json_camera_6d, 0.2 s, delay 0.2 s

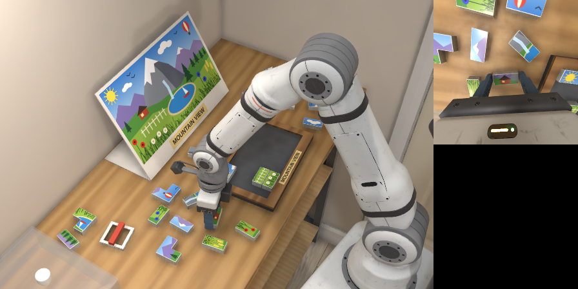R -10 173 1371, 0 69 73, 25 -70 67, 60. Base. Camera 1136, 0 -69 -73
{"arm": {"position": [-0.010, 0.173, 1.371], "rotation": [-0.968, -0.180, 0.175, 0.251, -0.703, 0.666], "gripper": 0.060}, "base": [0.000, 0.000, 0.000]}

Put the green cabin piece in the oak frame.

{"arm": {"position": [-0.009, 0.169, 1.367], "rotation": [-0.968, -0.180, 0.175, 0.251, -0.703, 0.666], "gripper": 0.049}, "base": [0.000, 0.000, 0.000]}
